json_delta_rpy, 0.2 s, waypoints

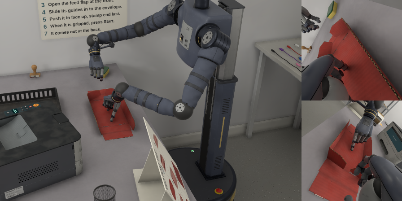R 499 -251 75, 1 11 -99, 6 99 11, 29, tips 16 16 107, 16 78 108, 6 44 74, -10 40 66, -22 39 60. L 501 10 12, 28 1 -96, 3 100 2, 60, tips 10 3 125, 11 -101 125, 6 -45 63, -10 -44 56, -22 -42 51. Base. Camera 894 1785 1176, -28 -81 -51, -95 31 3

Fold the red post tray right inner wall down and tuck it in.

{"right": {"position": {"x": 0.0, "y": 0.0, "z": -30.0}, "rotation": {"roll": 0.0, "pitch": 0.2, "yaw": 0.9}, "grip": 0.29, "thumb": {"thumb_x": -0.3, "thumb_y": 1.5, "thumb_z": -0.7}, "index": {"index_x": 0.0, "index_y": 0.2, "index_z": 0.0}, "middle": {"middle_x": -0.2, "middle_y": -0.5, "middle_z": 0.3}, "ring": {"ring_x": -0.1, "ring_y": 0.8, "ring_z": 0.0}, "little": {"little_x": 0.1, "little_y": 0.0, "little_z": -0.6}}, "left": {"position": {"x": -1.0, "y": 5.0, "z": -16.7}, "rotation": {"roll": 2.1, "pitch": 1.0, "yaw": 0.5}, "grip": 0.47, "thumb": {"thumb_x": 4.9, "thumb_y": -6.6, "thumb_z": 1.8}, "index": {"index_x": 3.3, "index_y": 10.4, "index_z": 3.1}, "middle": {"middle_x": 0.0, "middle_y": 0.5, "middle_z": 0.2}, "ring": {"ring_x": -0.1, "ring_y": -0.2, "ring_z": -0.3}, "little": {"little_x": 0.3, "little_y": 0.0, "little_z": 0.0}}}
